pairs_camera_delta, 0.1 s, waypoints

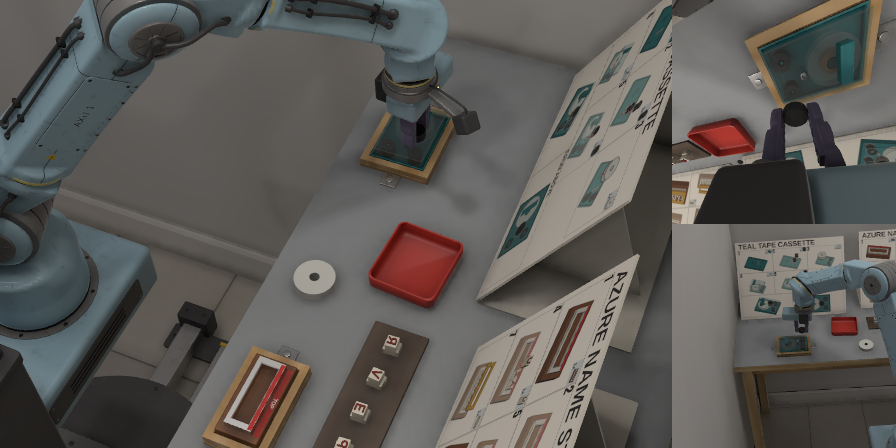R 98 -116 1458, 7 62 78, 53 -69 50, 23. Camera 1146, -6 -62 -78

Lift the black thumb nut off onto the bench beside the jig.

position x=+15 y=+39 z=-19 rotation rx=+3.2 ry=+30.1 rz=+38.2 grip=-9
